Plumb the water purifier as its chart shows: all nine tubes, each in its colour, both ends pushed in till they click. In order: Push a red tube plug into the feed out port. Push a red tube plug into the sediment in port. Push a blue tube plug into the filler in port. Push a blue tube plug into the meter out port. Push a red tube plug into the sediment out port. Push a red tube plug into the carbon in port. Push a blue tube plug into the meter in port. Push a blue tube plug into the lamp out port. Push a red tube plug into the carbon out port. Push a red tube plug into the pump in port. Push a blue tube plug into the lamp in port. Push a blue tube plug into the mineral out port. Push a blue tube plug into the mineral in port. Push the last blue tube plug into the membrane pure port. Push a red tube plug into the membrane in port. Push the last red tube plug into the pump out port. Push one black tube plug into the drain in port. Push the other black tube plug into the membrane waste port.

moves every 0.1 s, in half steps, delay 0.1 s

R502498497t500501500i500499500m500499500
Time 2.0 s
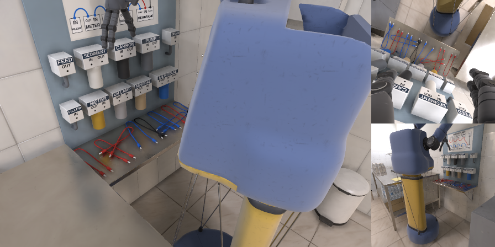C535 R439578506501600500463500407152t500408677i515590678m485590678e529455562

R503498495t500509500i500491500m500491500
R506498492t500512500i500488500m500488500e496514517
R506496492t500511499i500489499m500489499e495518518
Rt500508499i500490499m500490499
Rt500507500i500489500m500489500
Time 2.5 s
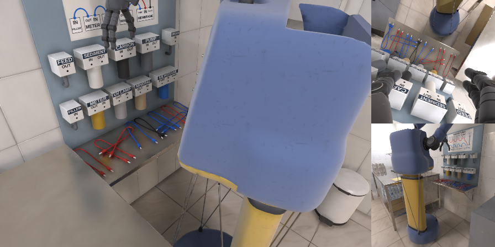C535 R439578505501600500463500407133t500421677i515577678m485577678e528456564

Rt500506500i500488500m500488500
Rt500506500i500488500m500488500
Rt500507500i500488500m500488500
R503498495t500508500i500488500m500488500
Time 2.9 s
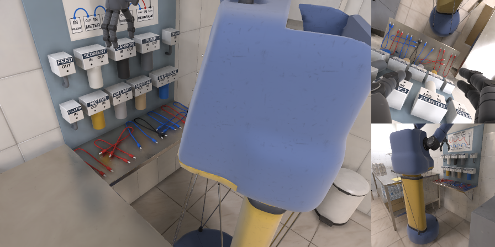C535 R439578505501600500463500407111t500429677i515562678m485562678e528456564

R504496493t500508500i500488500m500488500
Rt500509500i500488500m500488500
Rt500509500i500488500m500488500
R501498496t500510500i500488500m500488500
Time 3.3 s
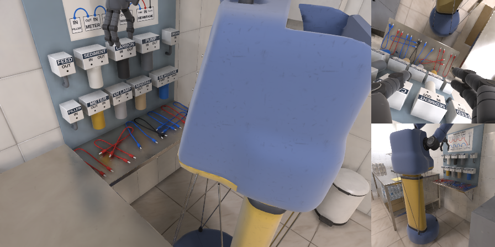C535 R440578505501600500463500407086t500439677i515548678m485548678e528456564

Rt500510500i500488500m500488500
Rt500510500i500488500m500488500
Rt500512500i500488500m500488500 B499500499
Rt500512500i500488500m500488500 B493499492
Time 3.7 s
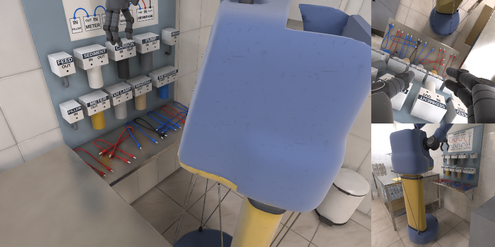C535 R439578505501600500463500407060t500452677i515534678m485534678e528456564

Rt500512500i500495500m500495500 B481498479
Rt500512500i500495500m500495500 B467498464
Rt500512500i500497500m500497500 B456498451
Rt500501500i500499500m500499500 B446498440
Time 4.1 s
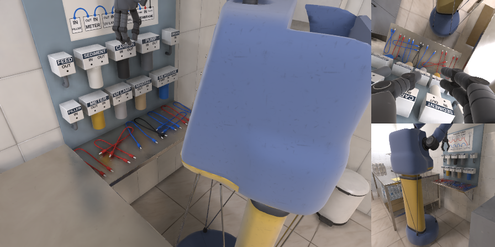C535 R451579509501600500458500409039t500465677i515526678m485526678e545456563

Rt500507498i500493498m500493498 B439498433
Rt500504500i500499500m500499500 B436498429
B436498429
Rt500500501i500501501m500501501 B440497433
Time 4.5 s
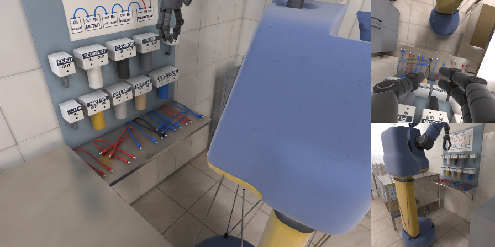C535 R495578517500600499442500419026t500473676i515521677m485521677e595456553

Rt500507498i500495499m500495499 B447497441
Rt500502500i500501500m500501500 B457498452
B468498465
B483499481
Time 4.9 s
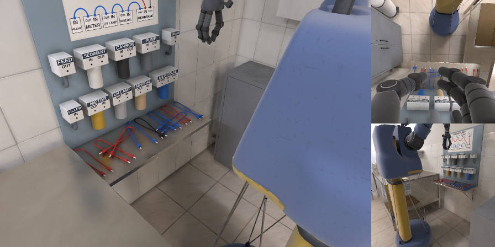C535 R534578517500600499429500430020t500477676i515520677m485520677e637456536

Ri500501500m500501500
hold
hold
hold
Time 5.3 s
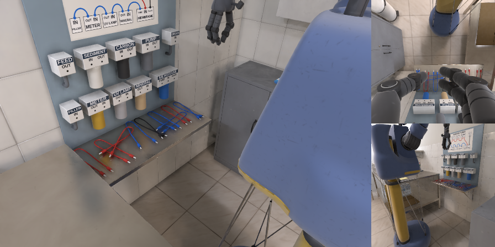C535 R540578517500600499426500432024t500476677i515523678m485523678e645456532

hold
hold
hold
hold
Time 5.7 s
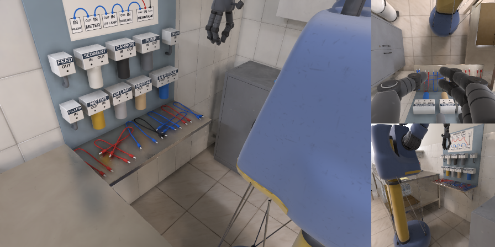C535 R541578517500600500426500432024t500476677i515523678m485523678e646456532

hold
hold
hold
R502486494e505494503
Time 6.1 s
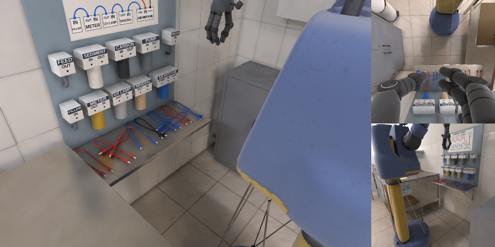C535 R540578517501600499427500432024t500476677i515523678m485523678e646456532

R501472496e502480504
R499456497e502464504
R498448496e504456501
R499444494e506456499
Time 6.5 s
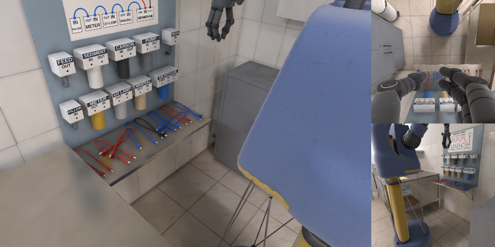C535 R540573517500600499427500432024t500476677i515523678m485523678e646452532

R501452496e503460502
R499454497e504462505
R499456497e502462504
R499456497e502462504
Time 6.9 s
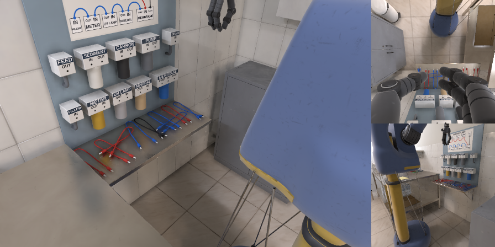C535 R540562517500600499427500432024t500476677i515523678m485523678e646440531

R501458496e501462506
R499460494e500464507
R499470494e498468511
hold
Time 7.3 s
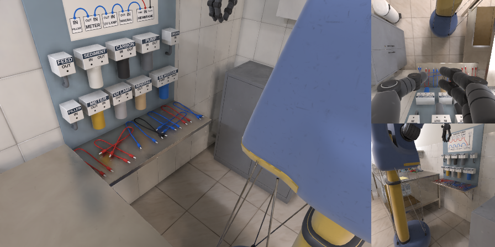C535 R540554517500600499427500432024t500476677i515523678m485523678e646433531

hold
hold
hold
hold
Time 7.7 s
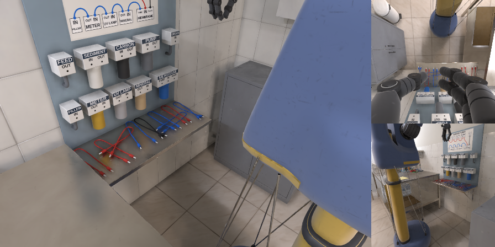C535 R540553517500600499427500432024t500476677i515523678m485523678e646431532

R501496496
hold
R501496498
R503496502499500502500
R507496504
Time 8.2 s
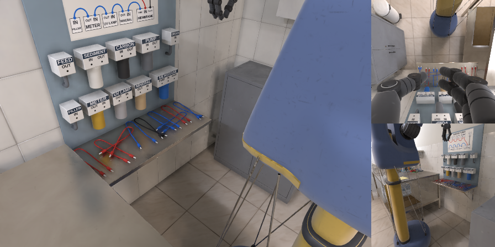C535 R540553518500600499427499432024t500476677i515523678m485523678e647431532

R509494508499500502500
R510494509499502504500
R511494512
R516494516498500503500
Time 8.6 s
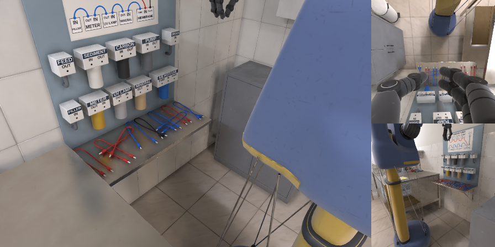C535 R542552520498600498426497433024t500476677i515523678m485523678e650433533

R518494517497500505500e540514505
R518496520497502505500
R522496522498502506500
R523496523498500506500
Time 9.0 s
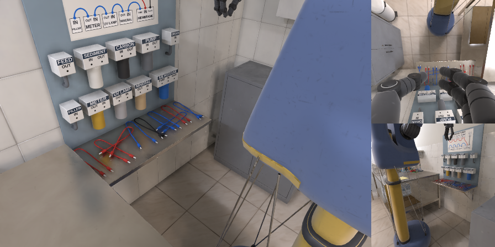C535 R546552525495600496426493433024t500476677i515523678m485523678e658435534

R525496524497500508500e558526508
R526498525496500507500e558526508
R529498525494500508500e562532508
R529500525496500509500e564536509
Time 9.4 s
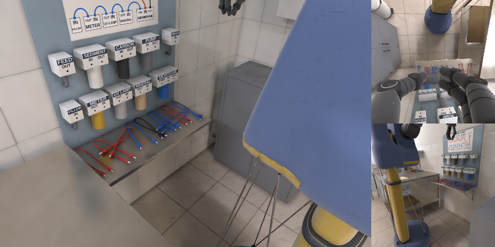C535 R552552531488599492426486434024t500476677i515523678m485523678e672441536

R529502525496500509500e567540509
R531504526495500511500e564546509
R532508524495500511500e568548510
R532508524495500511500e567552509
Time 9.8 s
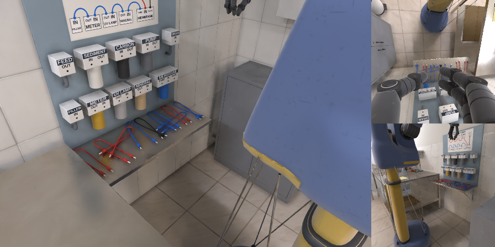C535 R558553538480597488428477434024t500476677i515523678m485523678e686450537

R531512521495500511500e567556509
R530514520494498513500e568560507
R529516517494498513500e566564506
R530518516494498513500e566570506
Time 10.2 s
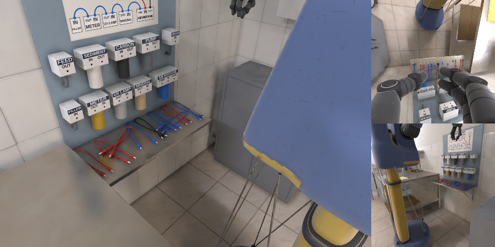C535 R564556542473595484431469435024t500476677i515523678m485523678e696458538

R527520513494496513500e563572506
R524522511493496514500e560574507
R520526509493496514500e560580507
R520528506494496515500e554584505
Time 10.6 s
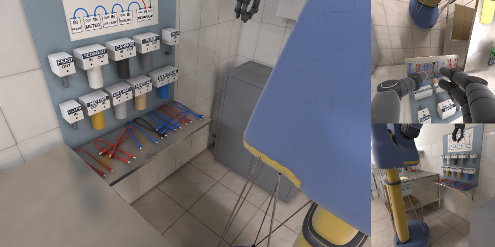C535 R570561546464590478436458435024t500476677i515523678m485523678e708472539

R517530504494496515500e553586504
R513530502494494515500e550590505
R509532497494494515500e543592505
R506532494493494517500e539594502
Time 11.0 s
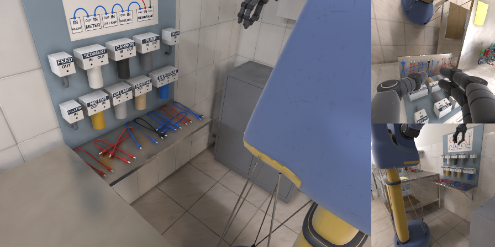C535 R573568547454584472444448435024t500476677i515523678m485523678e719489540

R503532492493494517500
R500534490494494515500
R495534487494492515500e525596505
R490532486494492515500e518594505
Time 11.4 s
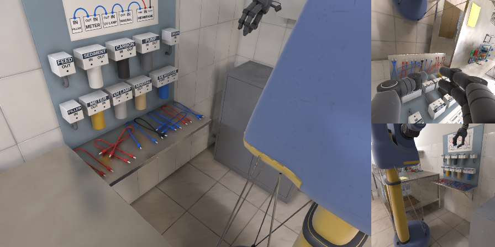C535 R573576545445576465455438436024t500476677i515523678m485523678e727511542

R488532482493492517500e518598502
R485532480493492517500e515600503
R483528479496492517500e506600502
R480528479496492517500e502602501
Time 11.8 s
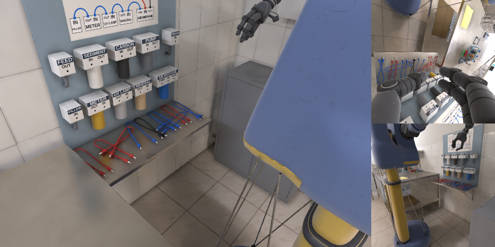C535 R571582542439568459466431437024t500476677i515523678m485523678e729524542

R477524477496492517500e501598503
R474524475497492515500e493600503
R472522474497492515500e491594503
R469518474495492514500e488578504
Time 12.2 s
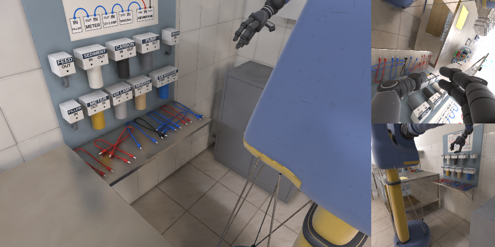C535 R566588538435560453478426437024t500476677i515523678m485523678e729542543

R470520473495494514500e490566500
R472516474498494513500e488562499
R475514473498494513500e489552498
R475512473497492512500e488546499
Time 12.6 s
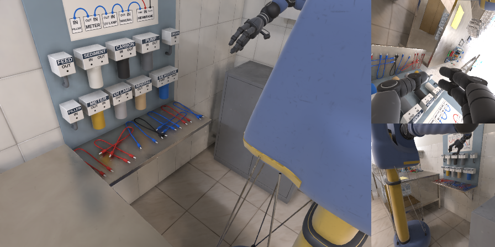C535 R561592533432552448489423438024t500476677i515523678m485523678e725558543

R476510474498494511500e488542499
R475508476498494511500e488538499
R478508475498494511500e488534499
R481506478499496509500e492530497
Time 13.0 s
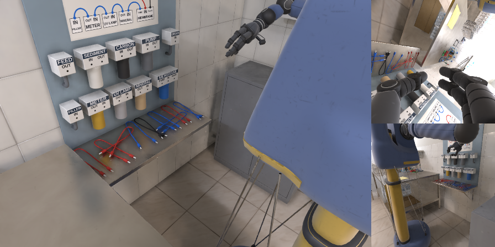C535 R556594528430545444498421439024t500476677i515523678m485523678e722569544

R483504479500496507500e492526497
R483504482500496507500
R487502484
R490502486499498504500
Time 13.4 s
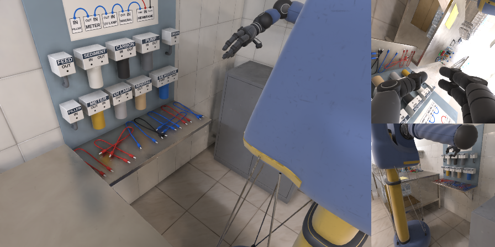C535 R552596524430540441504420440024t500476677i515523678m485523678e718577544

R492498487499498504500
R494498491
R494498494
hold
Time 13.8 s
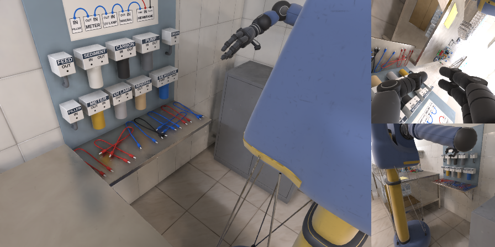C535 R551596523430539441506420440024t500476677i515523678m485523678e717578544

hold
hold
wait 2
R496500495
R493502496499498502500
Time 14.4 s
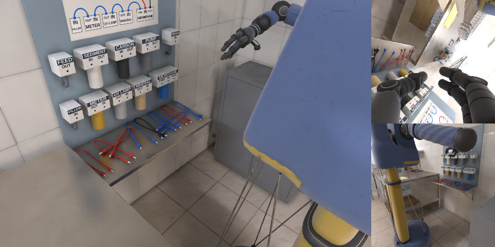C535 R550596523430539441506420440024t500476677i515523678m485523678e717579544

R491504496501498503500
R488506497
R485506494501500503500
R481508492501498503500
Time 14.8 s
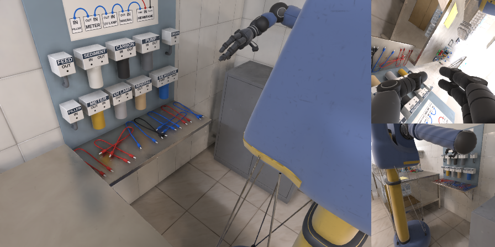C535 R548597522430538440508420440024t500476677i515523678m485523678e715582544

R480510491501498503500e488514504
R476512493502498504500e487514505
R472514491501498506500e482520505
R470516487501498506500e476528503
